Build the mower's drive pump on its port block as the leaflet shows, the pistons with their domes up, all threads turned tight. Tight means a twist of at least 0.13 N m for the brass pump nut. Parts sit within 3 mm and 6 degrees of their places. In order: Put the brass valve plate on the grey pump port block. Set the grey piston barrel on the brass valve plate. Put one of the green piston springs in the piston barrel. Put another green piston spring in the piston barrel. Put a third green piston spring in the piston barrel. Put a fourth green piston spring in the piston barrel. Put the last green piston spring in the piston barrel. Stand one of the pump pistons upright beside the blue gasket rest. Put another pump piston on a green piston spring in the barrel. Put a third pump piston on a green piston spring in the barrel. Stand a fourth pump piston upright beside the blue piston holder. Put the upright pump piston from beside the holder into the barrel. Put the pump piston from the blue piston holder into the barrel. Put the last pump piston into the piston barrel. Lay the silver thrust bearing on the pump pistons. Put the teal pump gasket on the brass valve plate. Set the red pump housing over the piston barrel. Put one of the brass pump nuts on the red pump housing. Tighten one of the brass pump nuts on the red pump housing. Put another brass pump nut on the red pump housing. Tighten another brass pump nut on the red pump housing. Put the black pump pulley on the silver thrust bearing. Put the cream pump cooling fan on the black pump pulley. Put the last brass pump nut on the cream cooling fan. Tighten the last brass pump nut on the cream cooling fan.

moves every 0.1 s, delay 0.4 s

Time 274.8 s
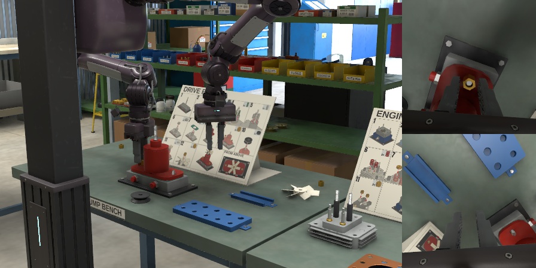C513 R510604647499600500402499479020e548495596 L452626693499600500529500596026e390544733

L499500500500459500500
L499499499500471500500
L499499499501487500500
hold
L499500500500500500500
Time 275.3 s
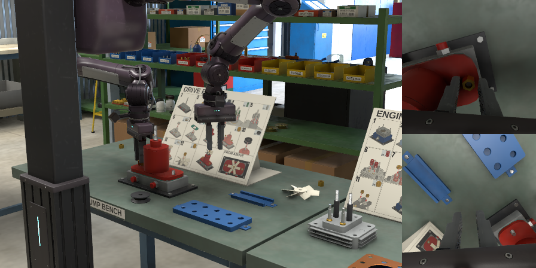C513 R510604647500600500402499479020e548495596 L452626693500600500442500582026e385549726

hold
hold
hold
L499500500500500500474
hold
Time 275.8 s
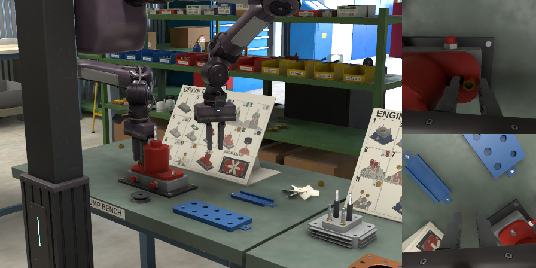C513 R510604647500600500402499479020e548495596 L452626693500600500433500574026e384550725

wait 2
L499499500
hold
L499499500500503500500
L499499500500516500500
L499499500500531500500
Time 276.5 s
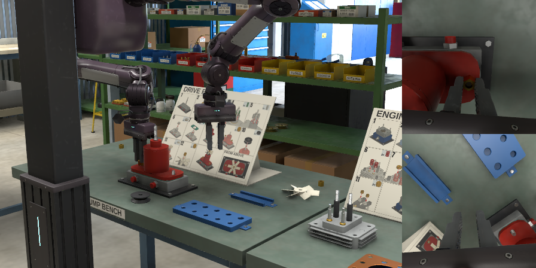C513 R510604647499600500402499479020e548495596 L452626693499600500433500574016e385550725

L499499500500543500500
L499499500500550500500
L499499499500553500500
L499499499499554500500e512488516
L499499499499554500500
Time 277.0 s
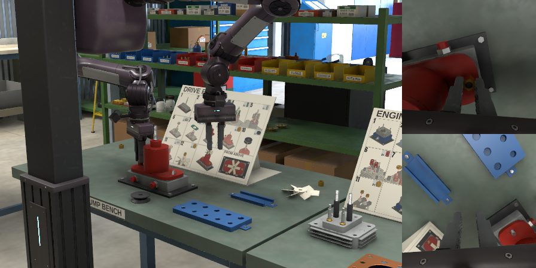C513 R510604647500600500402500479020e548495596 L452626693499600500470500595016e387548729

L499499499500554500500
L499499499500554500500
L499499499499554500500
L499499498499553500500
L499499498500553500500e514487511
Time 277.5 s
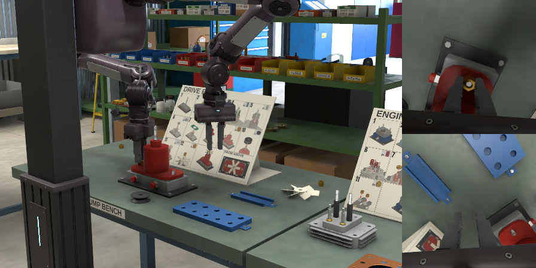C513 R510604647500600500402499479020e548495596 L452626693500600500565500576016e392542736

L499499498500554500500
L499499498499554500500
L498499498499554500500
L498500498501554500500
L498500498500554501500
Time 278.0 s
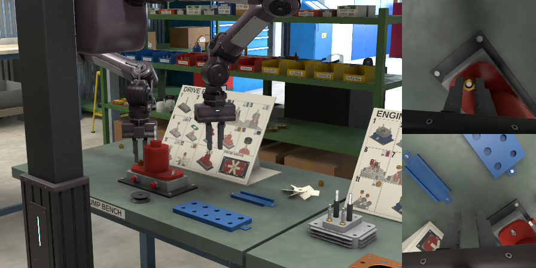C513 R510604647500600500402499479020e548495596 L452626693500600501599500484016e399535742

L498500498500553501500
L497500499500547500500
L497500499500539500500
L497500499500523501500
L497500499500509501500
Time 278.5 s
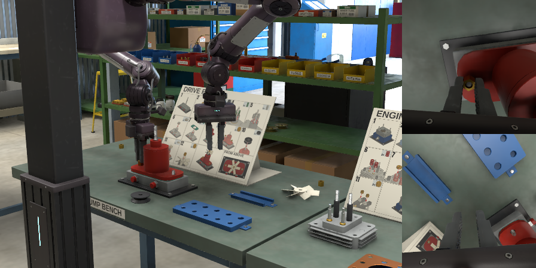C513 R510604647500600500402499479020e548495596 L452626693500600500539500408016e406529746

hold
hold
R502498496 L497500499500501500513
R507497492
R514496485e495499470
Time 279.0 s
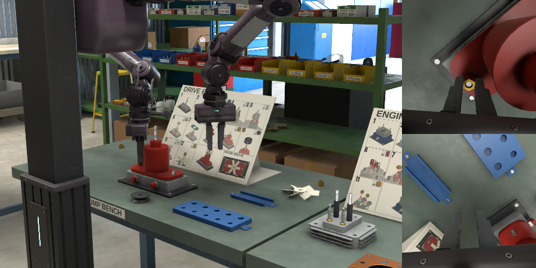C513 R510604647499600500402499479020e548495596 L452626693500600500504500400016e409526747

R521496478e490499460
R524499475e489495462 L500499500
R524502477
R518503483
R510502490 L499499501
